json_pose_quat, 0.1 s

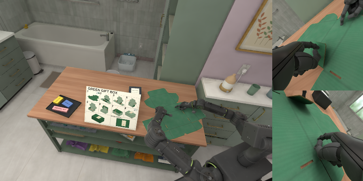R 623 -124 0, 10 7 -99, 85 52 13, 0, tips 27 65 80, 25 95 101, 5 34 54, -8 31 50, -19 32 46. L 621 102 38, 1 -13 -99, -87 48 -8, 0, tips 27 -65 79, 30 -94 101, 5 -34 54, -8 -32 49, -18 -31 46. Base. Camera 10 671 1074, 64 -32 -70, -38 -92 8
{"right": {"position": [0.623, -0.124, 0.000], "rotation": [0.028, 0.488, 0.871, 0.057], "gripper": 0.000, "thumb": [0.027, 0.065, 0.080], "index": [0.025, 0.095, 0.101], "middle": [0.005, 0.034, 0.054], "ring": [-0.008, 0.031, 0.050], "little": [-0.019, 0.032, 0.046]}, "left": {"position": [0.621, 0.102, 0.038], "rotation": [0.027, 0.505, -0.861, 0.060], "gripper": 0.000, "thumb": [0.027, -0.065, 0.079], "index": [0.030, -0.094, 0.101], "middle": [0.005, -0.034, 0.054], "ring": [-0.008, -0.032, 0.049], "little": [-0.018, -0.031, 0.046]}, "base": [0.000, 0.000, 0.000]}

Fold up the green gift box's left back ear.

{"right": {"position": [0.622, -0.123, -0.009], "rotation": [0.021, 0.485, 0.874, 0.040], "thumb": [0.028, 0.065, 0.080], "index": [0.027, 0.080, 0.105], "middle": [0.005, 0.033, 0.054], "little": [-0.019, 0.031, 0.046]}, "left": {"position": [0.622, 0.086, 0.014], "rotation": [0.000, 0.505, -0.863, 0.014], "thumb": [0.027, -0.066, 0.079], "index": [0.027, -0.093, 0.102], "middle": [0.005, -0.033, 0.054]}}
